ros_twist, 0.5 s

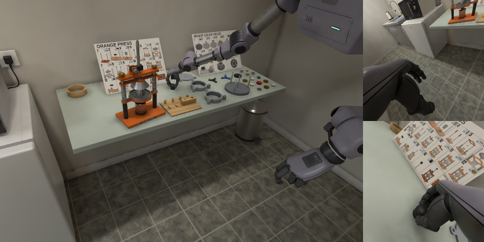R 431 -663 809, 0 0 -100, 76 -64 0, 27, tips 15 26 124, 22 67 125, 5 67 125, -11 40 62, -27 37 56. L 200 256 947, -14 -15 -98, -99 10 12, 59, tips 15 -9 124, 24 -84 125, 5 -84 126, -11 -40 66, -27 -37 60. Base. Camera 654 650 1479, -18 -79 -58, -98 18 6

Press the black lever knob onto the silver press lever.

right_twist: {linear: {x: 0.031, y: 0.033, z: 0.122}, angular: {x: 0.00, y: 0.02, z: 0.31}}
right_gripper: {position: 0.012}
right_thumb: {thumb_x: 0.000, thumb_y: 0.000, thumb_z: 0.000}
right_index: {index_x: 0.000, index_y: 0.000, index_z: -0.002}
right_middle: {middle_x: 0.000, middle_y: 0.000, middle_z: 0.000}
right_ring: {ring_x: 0.000, ring_y: 0.002, ring_z: -0.006}
right_little: {little_x: 0.000, little_y: 0.002, little_z: -0.005}
left_twist: {linear: {x: 0.000, y: 0.000, z: 0.000}, angular: {x: 0.00, y: 0.00, z: 0.00}}
left_gripper: {position: 0.059}
left_thumb: {thumb_x: 0.000, thumb_y: 0.000, thumb_z: 0.000}
left_index: {index_x: 0.000, index_y: 0.000, index_z: 0.000}
left_middle: {middle_x: 0.000, middle_y: 0.000, middle_z: 0.000}
left_ring: {ring_x: 0.000, ring_y: 0.000, ring_z: 0.000}
left_little: {little_x: 0.000, little_y: 0.000, little_z: 0.000}
cmd_vel: {linear: {x: 0.000, y: 0.000}, angular: {z: 0.000}}
